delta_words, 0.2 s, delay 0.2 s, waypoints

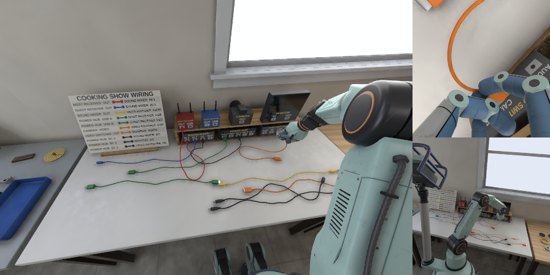R 416 534 517, -9 93 35, -24 -36 90, 13, tips 0 27 100, 8 1 131, -8 1 131. Base. Head -8 45. Camera 596, 0 71 71, 100 0 0

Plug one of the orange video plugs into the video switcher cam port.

R right 25 down 32 away 36 tipaway 1 cw 7 close 13t500500501i490499493m511499493 B500500500 E500500
